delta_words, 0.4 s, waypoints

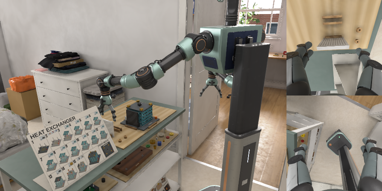R 528 632 1733, 0 100 -1, 98 0 -22, 126, tips 0 -80 143, 12 78 144, -12 79 144. L -249 612 1339, 1 100 0, 75 0 -66, 113, tips 0 66 145, 12 -64 146, -12 -65 147. Base. Camera 759, -1 33 94, 100 3 0

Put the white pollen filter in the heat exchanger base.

R right 0 tipaway 0t500501500i500500500m500500500 L down 31 tipaway 0 open 1t500500500i500500500m500501500 B500500500
